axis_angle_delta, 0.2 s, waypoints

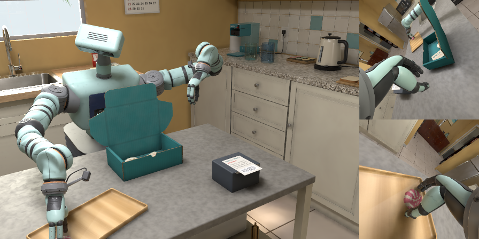R 772 -381 24, -1 1 -100, 90 -43 -1, 63, tips 12 1 105, 18 77 106, 4 77 105. L 458 243 206, 0 0 -100, -51 86 0, 26, tips 13 -20 104, 18 -58 105, 3 -58 105. Base. Camera 1549 -487 605, -80 49 -34, 53 85 -3

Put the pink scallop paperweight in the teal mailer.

right position: 0.0 0.0 -0.9; rotation: 0.51 -0.09 0.85 0.1; gripper: 6.4; thumb: 0.0 0.0 0.0; index: 0.0 0.0 0.0; middle: 0.0 0.0 0.0
left position: 0.0 0.0 0.0; gripper: 2.6; thumb: 0.0 0.0 0.0; index: 0.0 0.0 0.0; middle: 0.0 0.0 0.0
base: 0.0 0.0 0.0
